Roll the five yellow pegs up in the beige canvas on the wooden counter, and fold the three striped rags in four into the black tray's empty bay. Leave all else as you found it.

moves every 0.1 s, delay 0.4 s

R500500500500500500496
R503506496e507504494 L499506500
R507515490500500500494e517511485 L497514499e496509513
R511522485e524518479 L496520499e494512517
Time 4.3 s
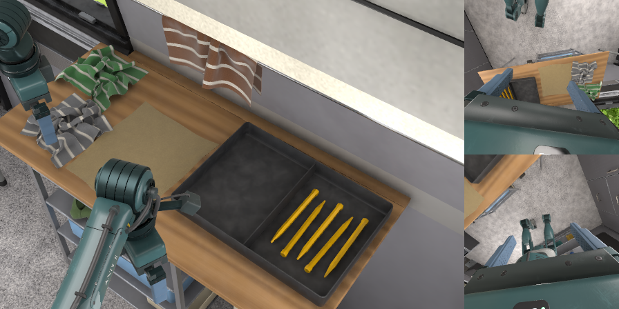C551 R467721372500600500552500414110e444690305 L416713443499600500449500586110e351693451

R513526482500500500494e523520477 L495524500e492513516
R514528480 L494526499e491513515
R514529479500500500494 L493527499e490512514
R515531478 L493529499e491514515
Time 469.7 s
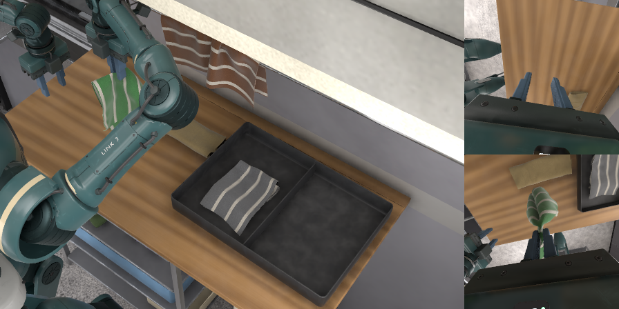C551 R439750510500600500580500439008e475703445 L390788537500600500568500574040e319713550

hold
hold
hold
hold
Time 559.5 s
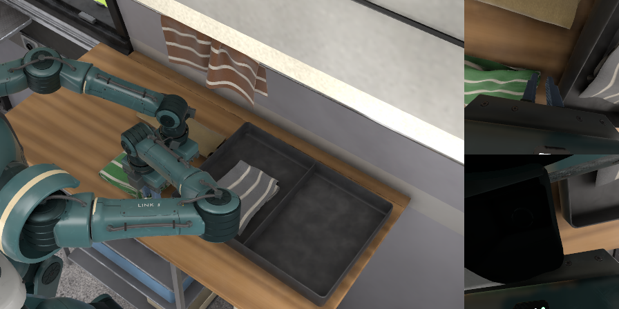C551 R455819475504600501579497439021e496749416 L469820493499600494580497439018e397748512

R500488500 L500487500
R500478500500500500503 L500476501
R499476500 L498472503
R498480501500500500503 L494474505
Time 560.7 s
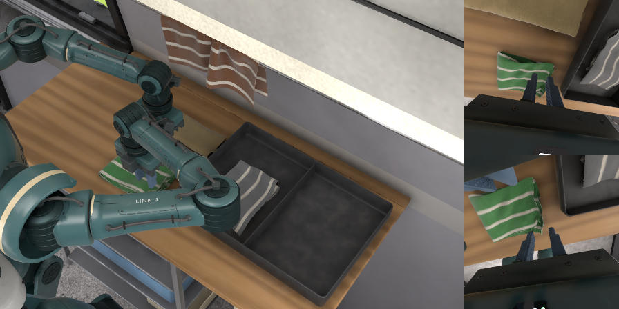C551 R452804477505600501579497439029e496742418 L460801501500600494580496440018e389736526

R490501509 L472490519501485500500
R490500509500500500505 L472491519501485501500e472488516
R490500510 L471492519501484501500e472487514
R490500511 L471493519501484501503e471490513
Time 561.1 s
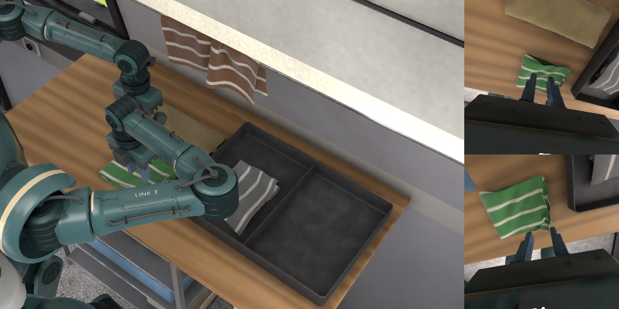C551 R447803481505600501579497439034e495741424 L446794512500600495587497450021e377730537

R490500511 L471494518501484501500e470492512
R490500511500500500505 L471495518501484501500
R490500511 L472496516501484501500
R490500510 L473497515501484501500
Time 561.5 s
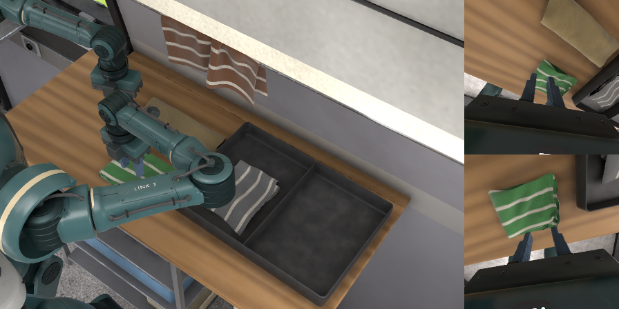C551 R443803485505600501579497439039e493742431 L433790520501600497596498472021e364725545

R491500510 L475498514501484501500
R492500510500500500505 L475500514501485501500e477495504
R492501510499500500500 L476500513500485501503
R492501509 L476500511500485500500
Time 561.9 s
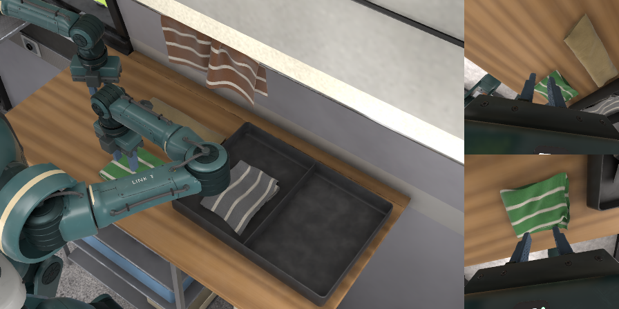C551 R438803490505600501579496439044e491742438 L421788528501600499600499496024e351723550

R493501509 L477500510500485500500
R493501509499500500503 L478500509500485500500
R494502510 L478500508500485500500
R494502510499500500500 L478500507500485500500
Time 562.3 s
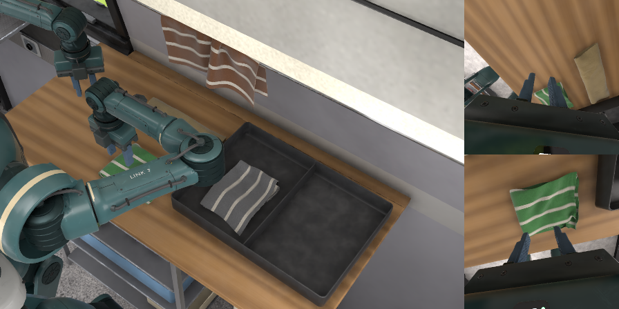C551 R435803494505600500579496439049e488742444 L410788534500600500598500520027e340721552

R494502509 L479500506500486501500
R495502509499500500504 L481500506500487501500e481499499
R496502509 L482500505500487500500e480498498
R496502509 L483500504500488500500e481499498
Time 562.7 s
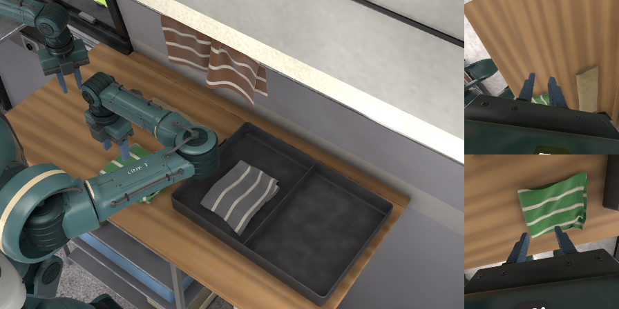C551 R432804498505600498579495439052e486743449 L400788538501600500591499542027e329722554

R496502508 L484500503500488500500e483500498
R496501507499500500500 L485500503500489500503
R497501507 L486500502500490500500
R497502507500500500503 L488500502500491500500
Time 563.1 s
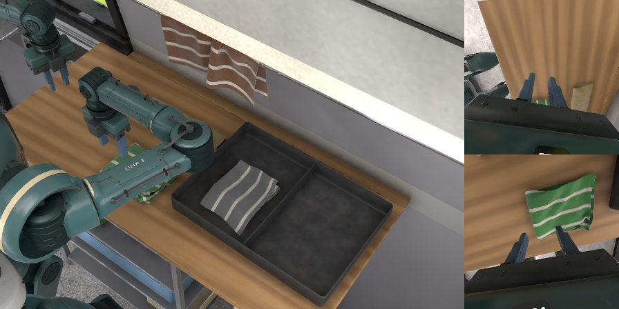C551 R430804502505600497579494440056e483743453 L392788540500600500580500559027e320722553

L493500501500494500500
hold
L500500500
hold
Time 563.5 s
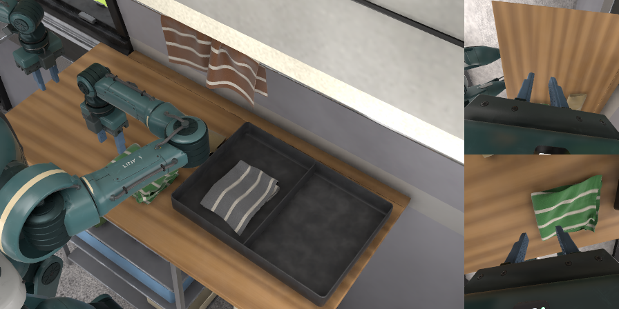C551 R428805506505600496579494439056e480744456 L385788541500600500570500572030e313722552

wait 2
R505506499
R509513498499500499500
R511518498
R510520498e503506495
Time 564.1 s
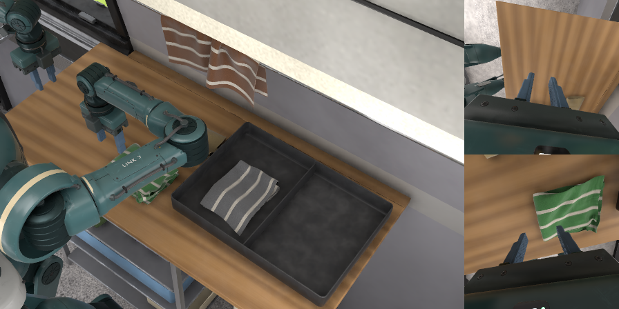C551 R428805506505600496579494439059e480744457 L384788541500600500567500574030e311722552

R507521499
R505521499
R503520500
R502517500500500499500
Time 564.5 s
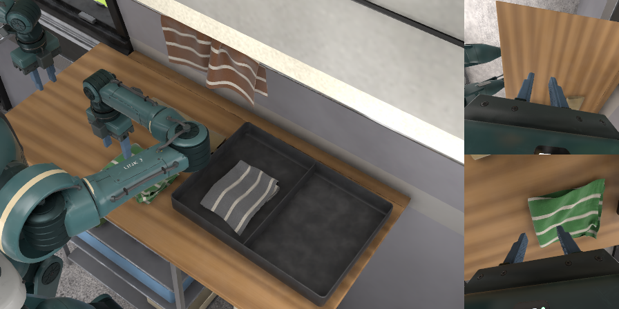C551 R432811505506600495579493439059e481746456 L384788541500600500567500574030e311722552

R500510500
R500503500500500500500
hold
R500500500
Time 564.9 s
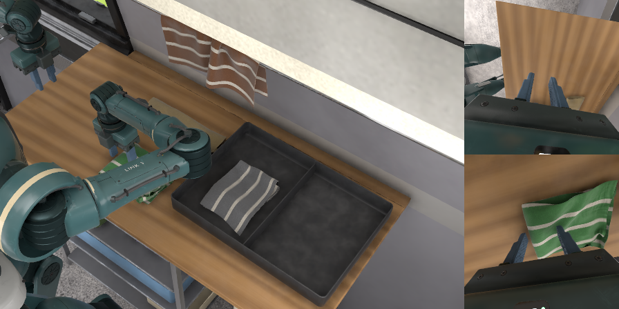C551 R434819505506600495579493439059e481750454 L384788541500600500567500574030e311722552

hold
R500501500
R500503500
R500504500
R500503500
R500503500
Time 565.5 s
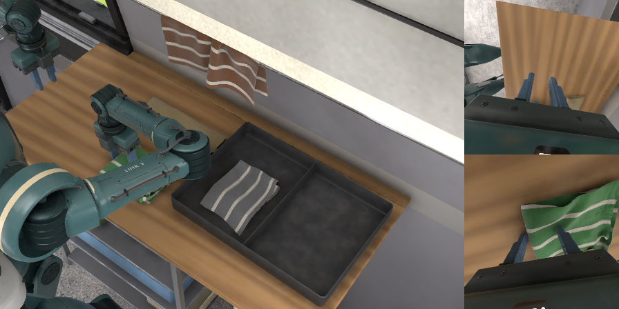C551 R434822505506600495579492439059e481752455 L384788541500600500567500574030e311722552

hold
hold
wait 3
R501503499500500501500
hold
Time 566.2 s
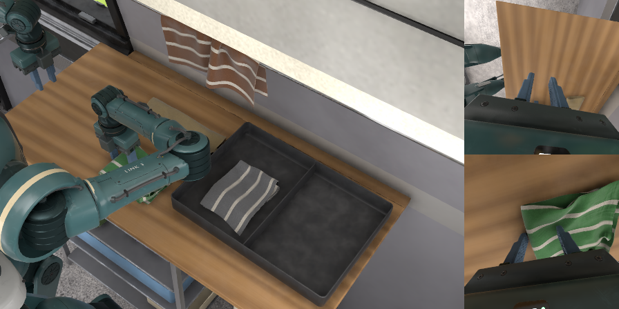C551 R434822505506600496579493439058e481752455 L384788541500600500567500574030e311722552

R501503499500500500500
hold
hold
hold
hold
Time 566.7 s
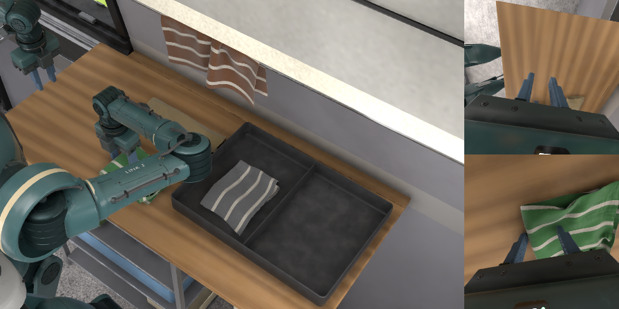C551 R434823505504600496579494440059e482752454 L384788541500600500567500574030e311722552

R501503499500500500494
R502504498
R503503498499500500493
R503503498499500499500
R502503498499500499492
R502504498
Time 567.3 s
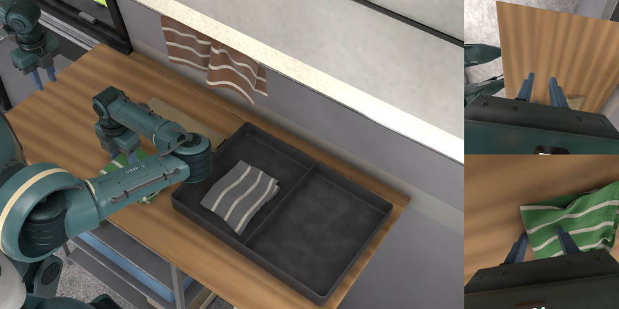C551 R434823505504600497579495440054e482753453 L384788541500600500567500574030e311722552

R502504498499500499494
R503503497
R503503498499500499493
R503503497498500498500
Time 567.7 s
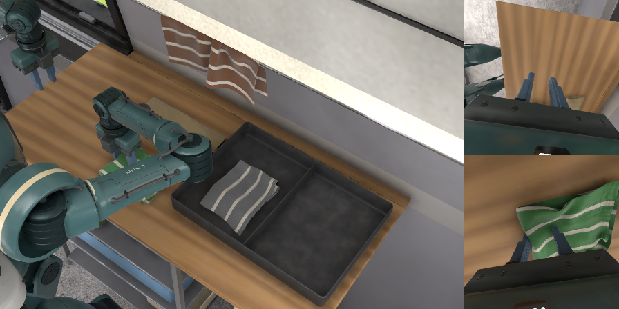C551 R435823505505600496579494440040e482752453 L384788541500600500567500574030e311722552

R502504498498500498493
R503504498498500498500
R504503497498500498493
R504504496497500497500
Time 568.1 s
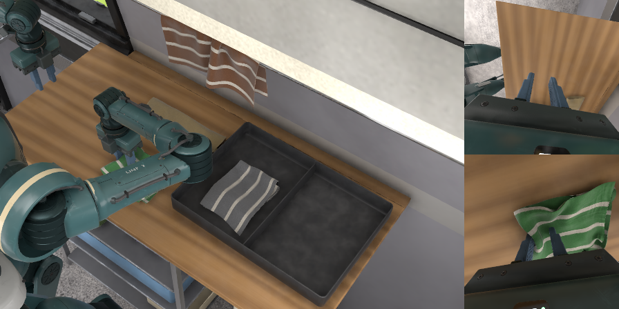C551 R436823504506600495579492440029e482752453 L384788541500600500567500574030e311722552

R503503497497500497493
R503503497
R503504497499500499495
R504504497
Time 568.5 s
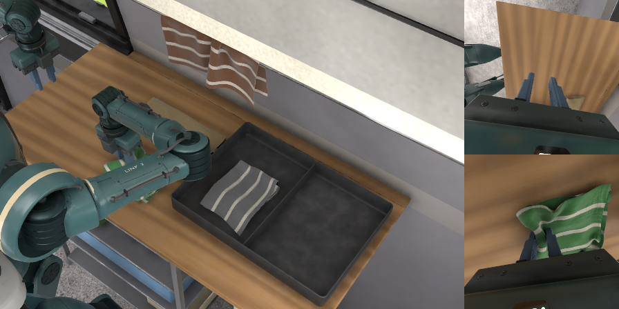C551 R436823504509599493579489440017e481752454 L384788541500600500567500574030e311722552

R503503497499500499495
R503503497499500499495
R502503497500500500495
R502503498500501500495
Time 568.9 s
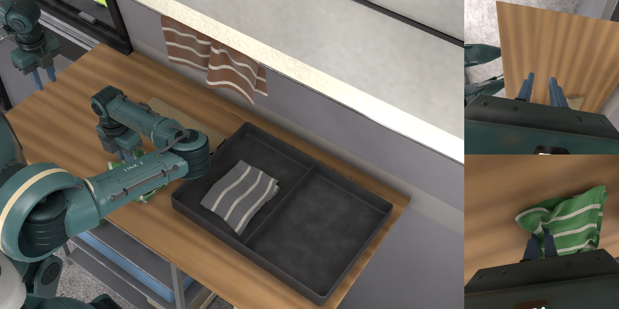C551 R437823503512599491579485440011e481751455 L384788541500600500567500574030e311722552

hold
R501503499499500500500
hold
hold
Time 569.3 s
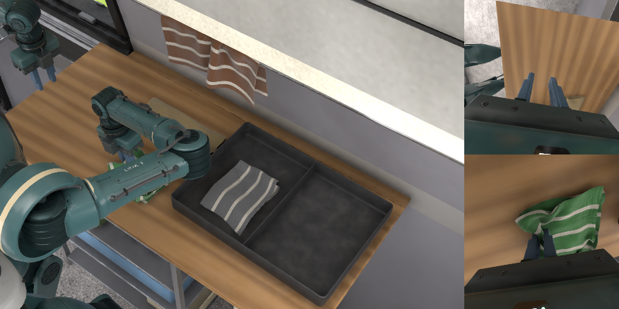C551 R438822502512599491579485440009e481751454 L384788541500600500567500574030e311722552

R502495498500500501500
R502486497501500502500
R503480497 L500500500
R504477497501499502500
R506476496501498503500
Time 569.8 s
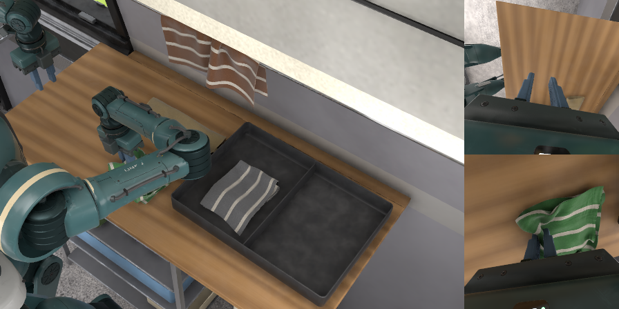C551 R438822502512599491579485440008e481751454 L384788541500600500567500574030e311722552

R508475494502496503500
R510476493502495502500
R511477492501495502500
R512478491501496503500
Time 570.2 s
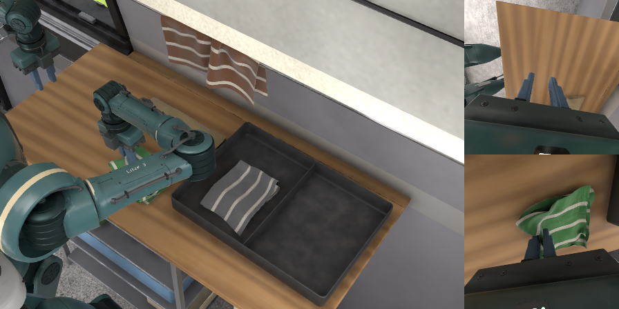C551 R439815501510599492579488441007e484748451 L384788541500600500567500574030e311722552

R513480491501496503500
R513483491501496502500
R511486491500497501500
R506492495500498501500
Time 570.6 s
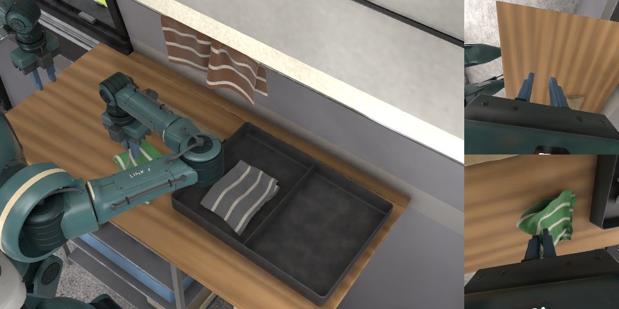C551 R443804498506600496584492446007e488743444 L384788541500600500567500574030e311722552

R502498499
R500501500500500500500
hold
R500500500
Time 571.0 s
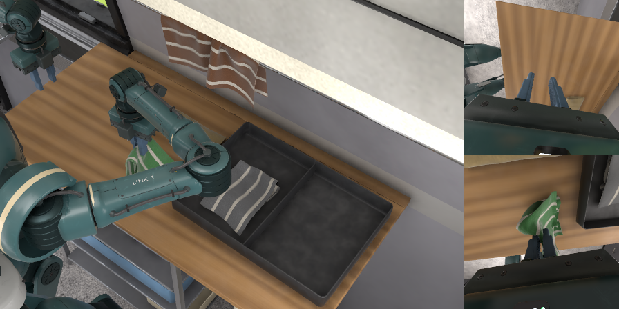C551 R448796494503600497587496450007e492740435 L384788541500600500567500574030e311722552

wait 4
R503488498500496500500
R506477495501491501500
R507471494501488502500
R507471494501487502500
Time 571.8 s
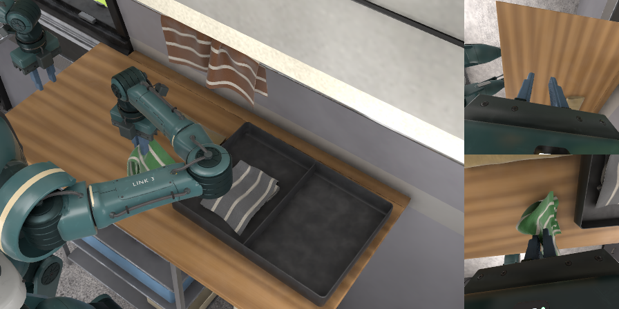C551 R449796493503600497587496451007e492740435 L384788541500600500567500574030e311722552

R507474495501486501500
R507477495500486501500e501490491
R506480495500485501500e500491493
R506481497500485500500e500493495
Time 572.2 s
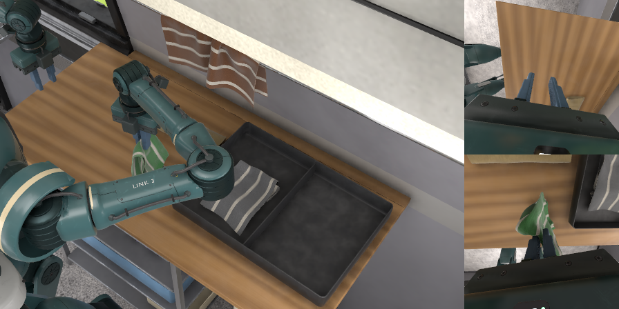C551 R451788492501600499592498461007e493737431 L384788541500600500567500574030e311722552

R506484497500486500500e500494496
R505488498500487500500e500496497
R504491499500488500500e500497498
R502494500500490500500
